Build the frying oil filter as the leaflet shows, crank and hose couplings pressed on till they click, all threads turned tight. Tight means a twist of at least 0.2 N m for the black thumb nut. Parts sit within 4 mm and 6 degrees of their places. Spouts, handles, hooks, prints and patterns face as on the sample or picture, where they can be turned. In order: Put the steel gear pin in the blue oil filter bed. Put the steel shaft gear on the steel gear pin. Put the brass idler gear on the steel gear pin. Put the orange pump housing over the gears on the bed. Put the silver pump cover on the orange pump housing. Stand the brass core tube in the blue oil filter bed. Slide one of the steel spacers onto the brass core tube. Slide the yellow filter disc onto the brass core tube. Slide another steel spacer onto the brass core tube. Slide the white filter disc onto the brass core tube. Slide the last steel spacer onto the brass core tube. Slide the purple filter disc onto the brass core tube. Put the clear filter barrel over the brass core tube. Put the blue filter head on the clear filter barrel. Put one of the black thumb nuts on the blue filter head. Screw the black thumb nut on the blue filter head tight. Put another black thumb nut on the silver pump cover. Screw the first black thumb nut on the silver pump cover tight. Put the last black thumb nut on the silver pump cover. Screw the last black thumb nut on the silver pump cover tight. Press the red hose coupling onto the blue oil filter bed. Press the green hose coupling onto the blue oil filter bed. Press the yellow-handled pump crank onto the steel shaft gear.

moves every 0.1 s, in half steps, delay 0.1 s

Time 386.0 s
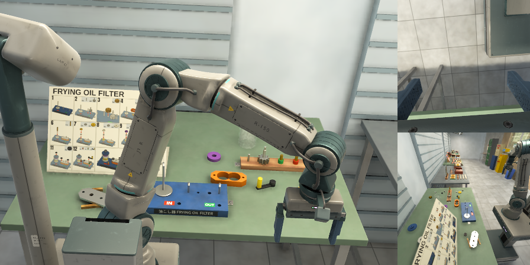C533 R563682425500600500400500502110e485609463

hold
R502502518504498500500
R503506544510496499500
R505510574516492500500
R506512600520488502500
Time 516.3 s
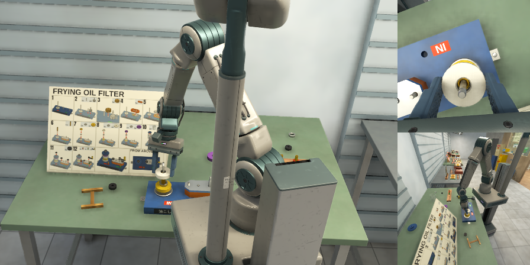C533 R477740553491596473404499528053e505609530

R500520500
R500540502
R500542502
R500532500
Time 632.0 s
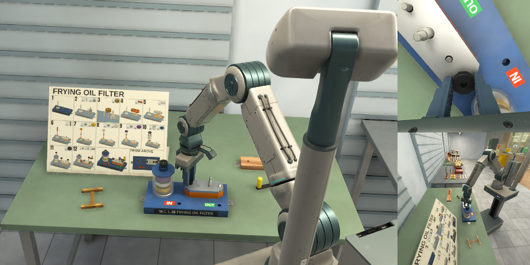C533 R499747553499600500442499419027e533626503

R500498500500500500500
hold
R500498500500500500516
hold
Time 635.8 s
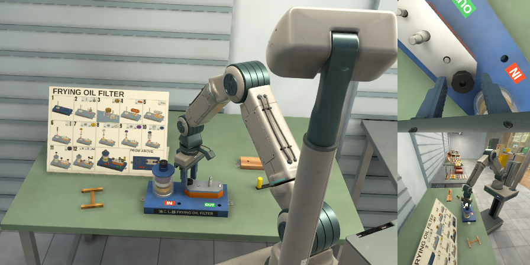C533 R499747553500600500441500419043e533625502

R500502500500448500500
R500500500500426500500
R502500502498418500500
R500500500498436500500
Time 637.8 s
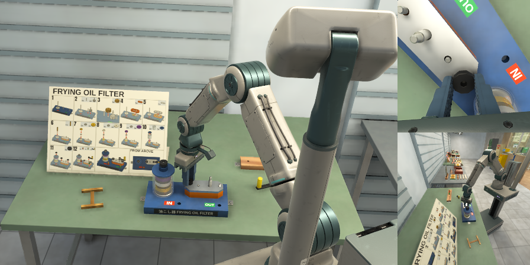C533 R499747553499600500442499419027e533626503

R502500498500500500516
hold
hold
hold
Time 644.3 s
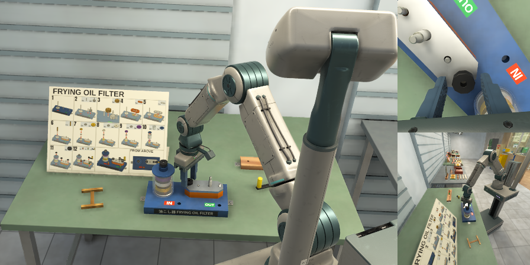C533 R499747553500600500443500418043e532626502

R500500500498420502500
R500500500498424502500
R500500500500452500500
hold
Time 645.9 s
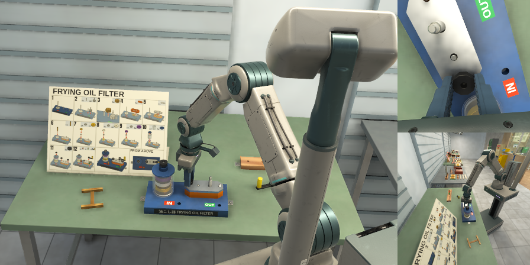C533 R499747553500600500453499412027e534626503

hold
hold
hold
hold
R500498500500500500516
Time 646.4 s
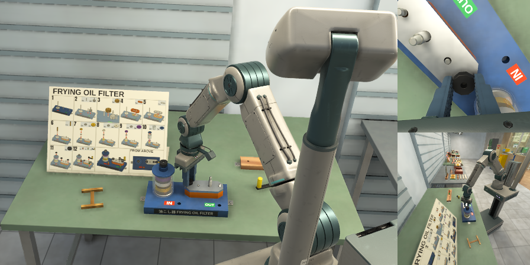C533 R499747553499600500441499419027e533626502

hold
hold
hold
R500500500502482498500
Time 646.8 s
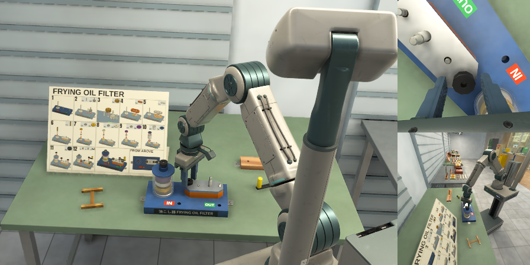C533 R499747553499600499441499419043e533626502

R500500500500448500500
R500500500498424500500
R502502502500418500500
R500500500500436502500
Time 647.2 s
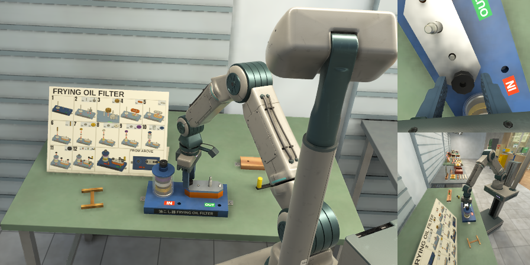C533 R499747553500600500479500402043e537626505

R500500498500470500500
hold
R500500500500500500500
hold
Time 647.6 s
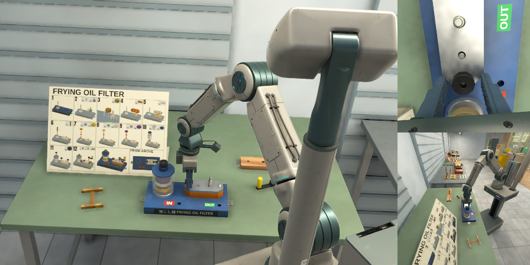C533 R499747553500600500500500400043e538626506

hold
R500500500500500500477
hold
hold
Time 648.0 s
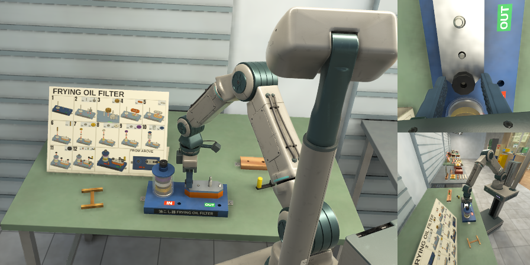C533 R499747553500600500501500400027e539626506

hold
R500500500500520500500
R500500500500554500492
R500500500500576500500
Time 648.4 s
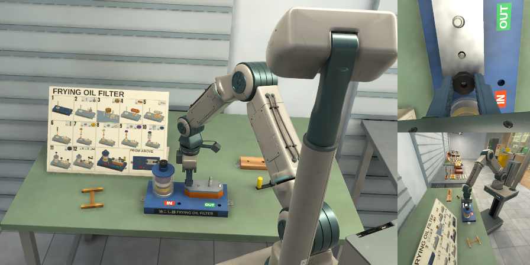C533 R499747553500600500489500401027e537626505

R500500500502582500500
R500500500502564500500
R500500500500530500500
hold
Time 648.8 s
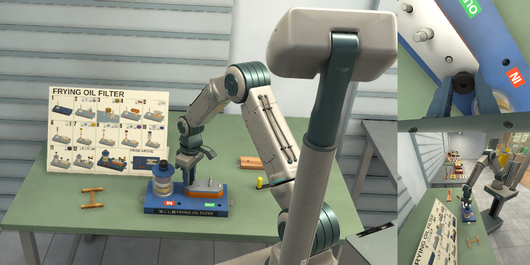C533 R499747553499600500442499419027e533626503

hold
R500500500500500500516
hold
hold
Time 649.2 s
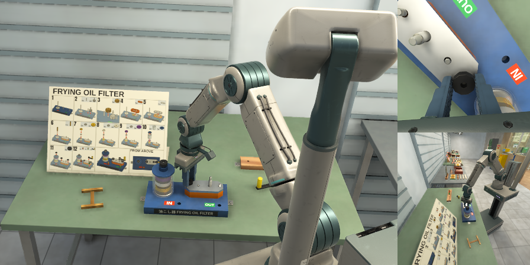C533 R499747553499600500441499419042e533626503

hold
R500500500500480500500
R500500500500448500500
R500500500500424500500
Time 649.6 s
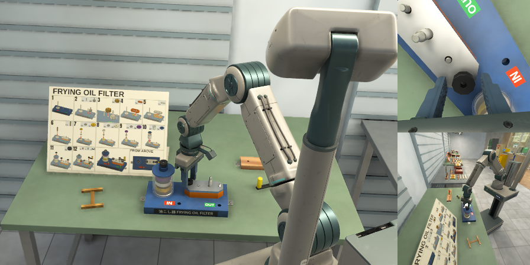C533 R499747553500600500457499410043e534626504

R500500500500418500500
R500500500500436500500
R500500500500470500500
hold
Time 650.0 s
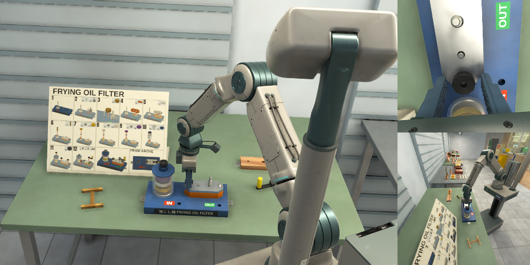C533 R499747553500600500500500400043e538627506

hold
R500500500500500500477
hold
hold
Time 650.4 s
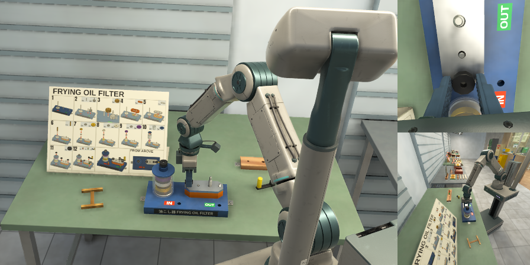C533 R499747553500600500500500400027e538627506

hold
R502498500500506500500
R502500500500536500492
R500500500500566500500
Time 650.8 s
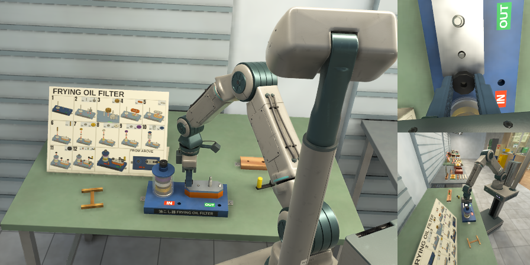C533 R499747553500600500489500401027e538626505

R500498500500580500500
R500498500502578500500
R500498500502548500500
R500498500502516500500
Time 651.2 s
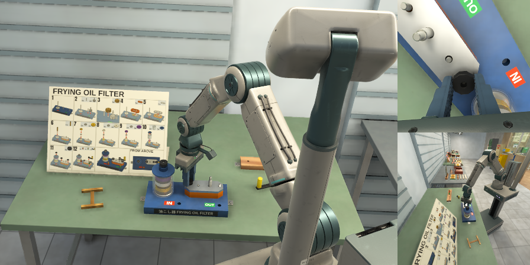C533 R499747553499600499442499419027e533626503

hold
hold
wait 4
R500496500500500500516
hold
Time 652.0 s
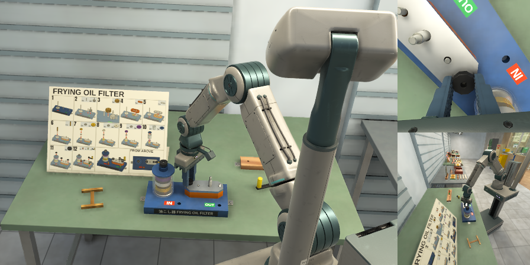C533 R499747553499600500441499419027e533626503

hold
hold
R500502500500482500500
R500502498500448500500
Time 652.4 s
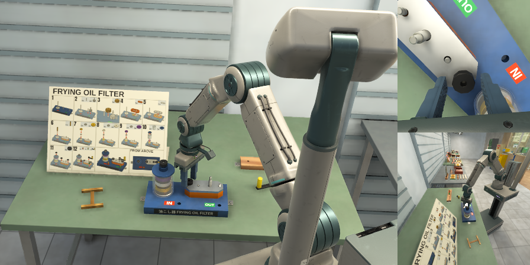C533 R499747553499600500443499418043e534626503

R502500500500424500500
R502500500500418500500
R500500500500436500500
R500500500500470500500
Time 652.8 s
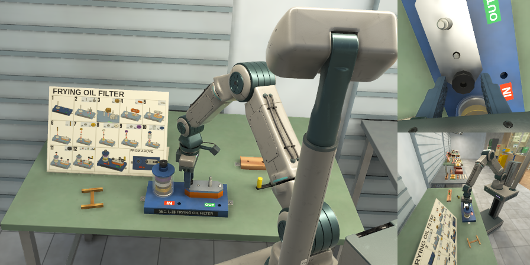C533 R499747553500600500493500400043e538626506

hold
hold
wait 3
R500502500
hold
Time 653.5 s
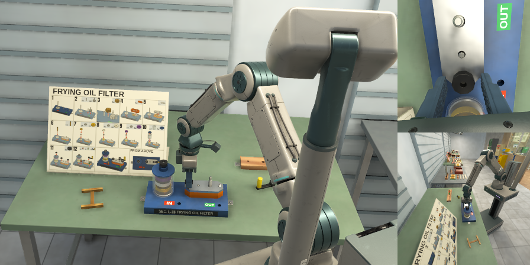C533 R499747553500600500500500400043e539626506

hold
hold
R500498500500500500477
hold
R500500500
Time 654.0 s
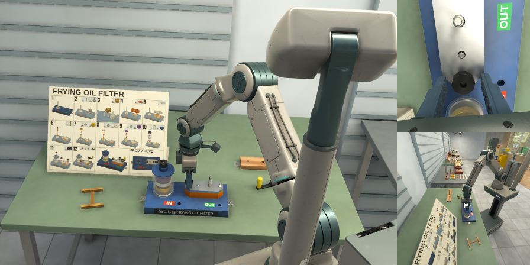C533 R499747553500600500500500400027e539627506

hold
R500500500500518500500
R502500500500552500492
R502500500500576500500
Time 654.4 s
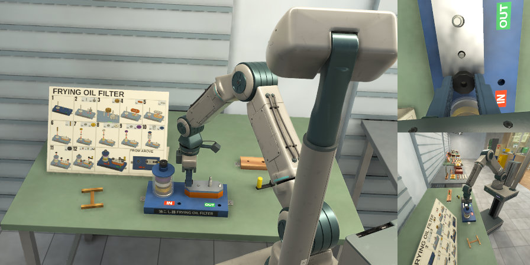C533 R499747553500600500495500400027e538626506

R500500500500582500500
R500500500502564500500
R500500500500530500500
hold
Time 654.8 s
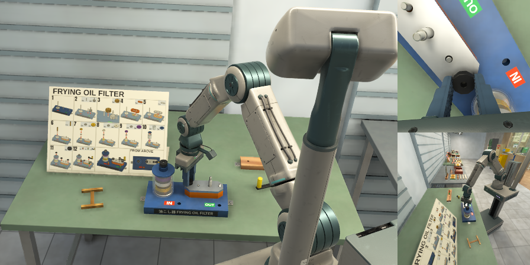C533 R499747553499600500444499417027e533626503

hold
R500500500500500500516
hold
hold
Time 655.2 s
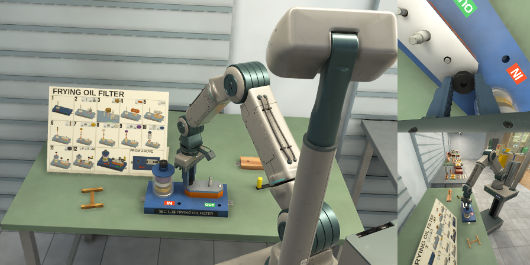C533 R499747553499600500441499419041e533626503

hold
R500500500500494500500
R500500500500464500500
R500500500500434500500
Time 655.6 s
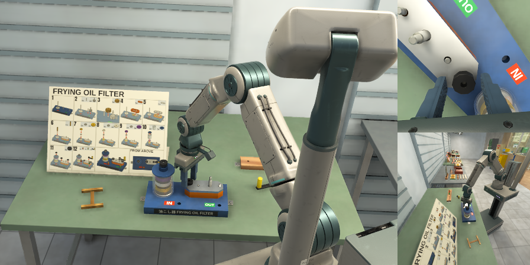C533 R499747553500600500445499416043e534626503

R502500500500420500500
R502500500500422500500
R500500500500452500500
R500500500500484500500
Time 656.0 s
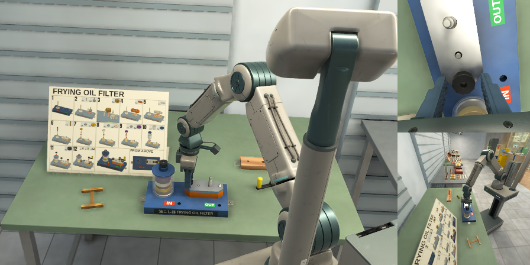C533 R499747553500600500498500400043e539627506

hold
hold
R500500500500500500477
hold
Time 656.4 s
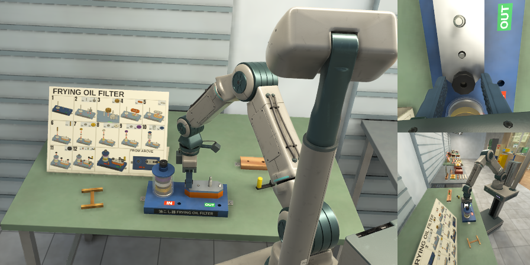C533 R499747553500600500500500400042e539627506

hold
hold
R500500500500520500492
R500500500500554500500
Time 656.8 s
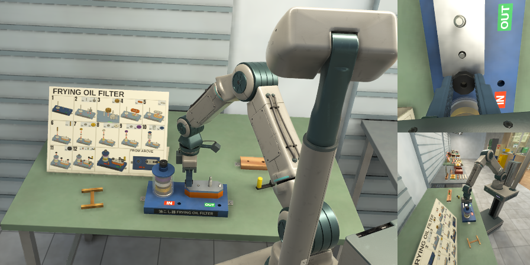C533 R499747553500600500499500400027e538627506

R500500500500576500500
R500498500500582500500
R500498500502564500500
R500498500502530500500
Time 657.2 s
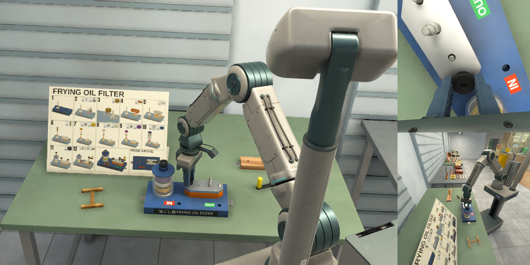C533 R499747553500600500447499415027e533626503

hold
hold
R500498500500500500516
hold
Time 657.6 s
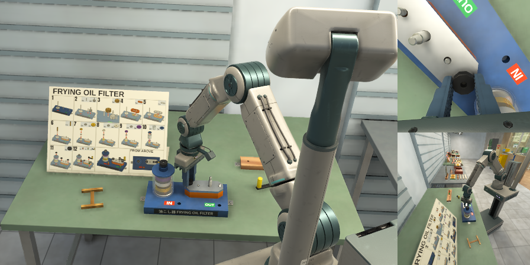C533 R499747553499600499441499419027e533626503

hold
hold
R500500500502494500500
R500500500500464500500e502500502
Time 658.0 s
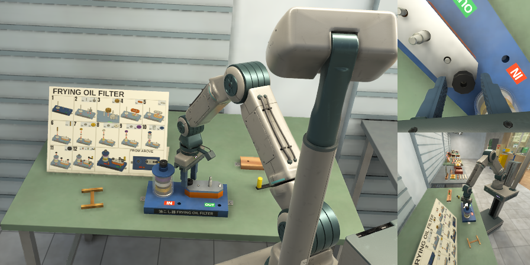C533 R499747553500600500441499419043e533626503

R500500498500434500500
R502502500500420500500
R502500500500422500500
R500500500500452500500
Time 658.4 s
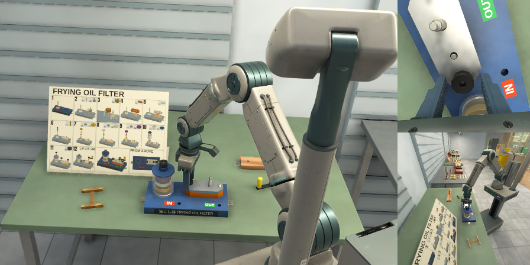C533 R499747553500600500486500401043e537626505

R500500500500484500500
hold
hold
R500500500500500500477
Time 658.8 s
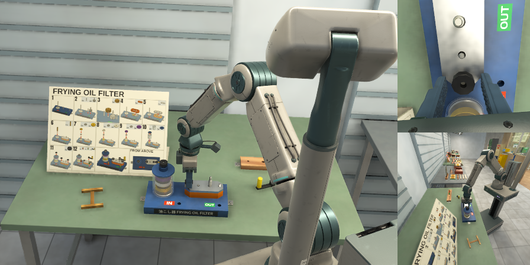C533 R499747553500600500500500400043e538626505

hold
hold
hold
R500500500500520500500
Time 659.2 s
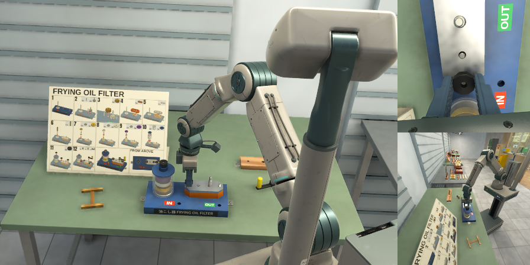C533 R499747553500600500501500400027e538626505

R500500500500554500492
R500500500500576500500
R500500500500582500500
R500500500500564500500
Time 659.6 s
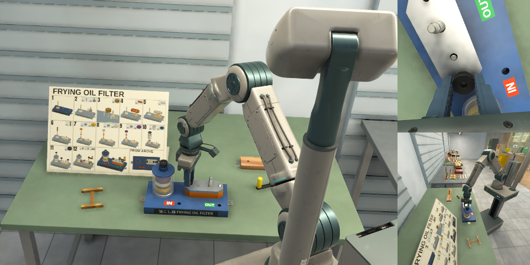C533 R499747553500600500460500409027e535626504

R500500500500530500500
hold
hold
R500500500500500500516
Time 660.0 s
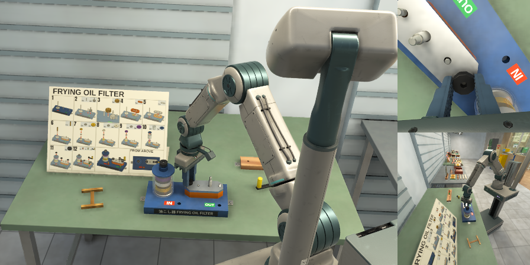C533 R499747553500600500441500419027e532626502

hold
hold
hold
R500498500500494500500
R500500500500464500500
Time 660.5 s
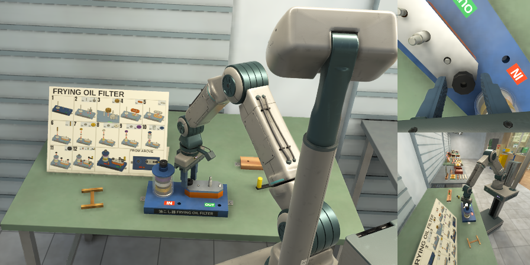C533 R499747553500600500441500419043e532626502

R500500500500434500500
R502500500500420500500
R500500500500422500500
R500500500500452500500
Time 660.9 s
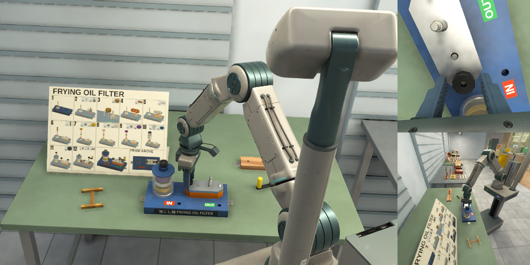C533 R499747553500600500486500401043e537626505

R500500500500484500500
hold
hold
R500500500500500500477
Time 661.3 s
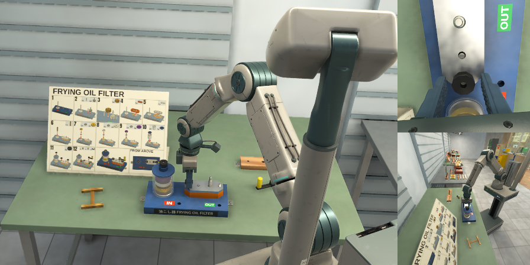C533 R499747553500600500500500400043e538626505

hold
hold
hold
R500500500500506500500
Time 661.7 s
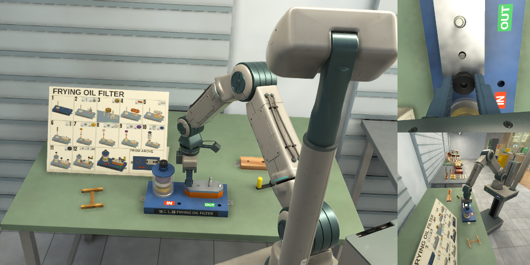C533 R499747553500600500501500400027e538626506

R500500500500536500492
R500500500500568500500
R500500500500580500500
R500500500500576500500
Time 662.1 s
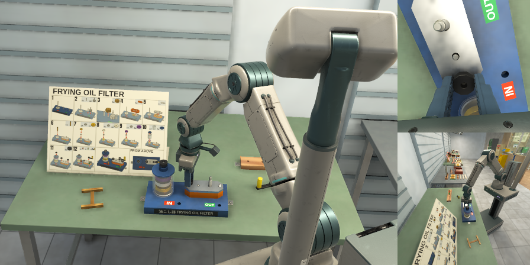C533 R499747553500600500467500406027e536626504

R500498500500548500500
hold
hold
hold
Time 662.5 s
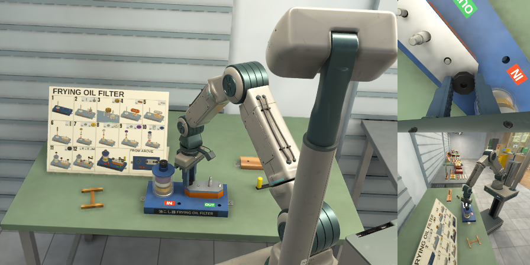C533 R499747553500600499441499419027e532626502

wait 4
R498496500500500500516
hold
R500498500
hold
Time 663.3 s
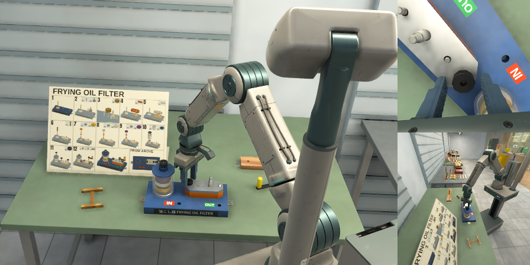C533 R499747553500600500441499419043e532626502

R502502500500482500500
R502502498500448500500
R500500500500424500500
R500500500500418502500
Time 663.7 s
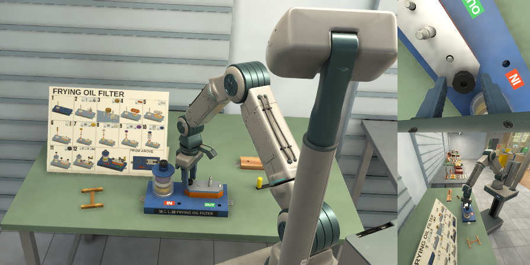C533 R499747553500600500464500407043e535626504

R500500500500436502500
R500500500500470500500
hold
hold
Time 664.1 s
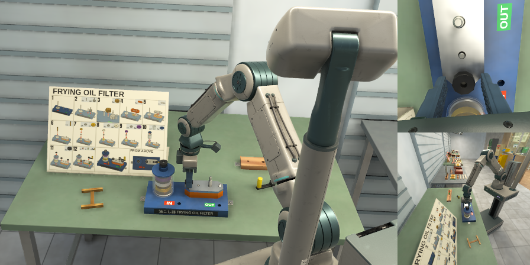C533 R499747553500600500500500400043e538626506

hold
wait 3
R502502500
hold
R500500500
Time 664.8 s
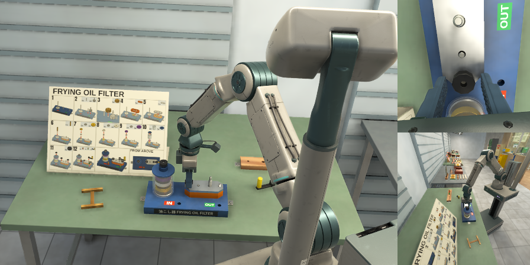C533 R499747553500600500500500400043e538626506

hold
R500500500500500500477
R500500500
hold
hold
